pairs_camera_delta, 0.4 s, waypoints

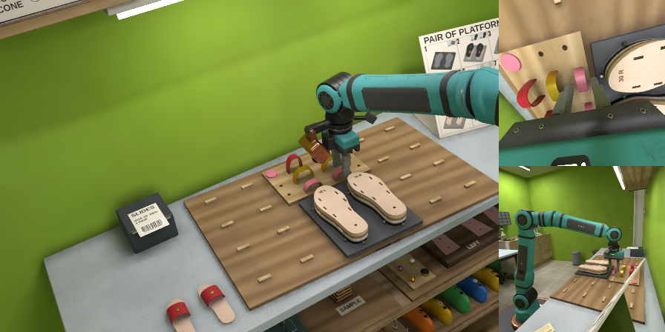R 245 2 1433, 14 80 58, 42 49 -77, 34. Camera 1746, -13 -80 -58

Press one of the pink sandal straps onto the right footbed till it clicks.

position x=+1 y=+5 z=+4 grip=-34
